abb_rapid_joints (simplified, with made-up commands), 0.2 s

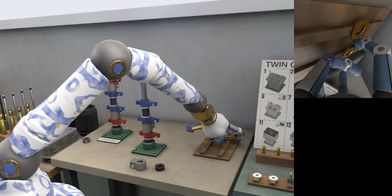R joints 40 44 28 90 -28 11 5, 705 -202 794, 65 -6 -76, 75 -7 65, 50, tips 0 28 102, 31 18 147, -31 18 147. Torso joints 379. Base. Camera -173 -727 1268, 66 69 -28, 70 -71 -9
MoveAbsJ [40.2,44.4,27.8,89.9,-27.8,11.1,4.5], v10, fine, tool0;
g_MoveTo 50.2;
Set_thumb [0.0,27.9,102.0];
Set_index [31.1,17.5,146.9];
Set_middle [-30.9,17.8,146.5];
Set_torso [379.4];
Set_base [0.0,0.0,0.0];

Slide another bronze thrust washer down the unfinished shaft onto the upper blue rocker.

g_MoveTo 45.0;
Set_thumb [0.0,28.5,102.8];
Set_index [27.1,15.5,147.9];
Set_middle [-28.0,15.8,147.5];
Set_base [0.1,0.1,0.0];
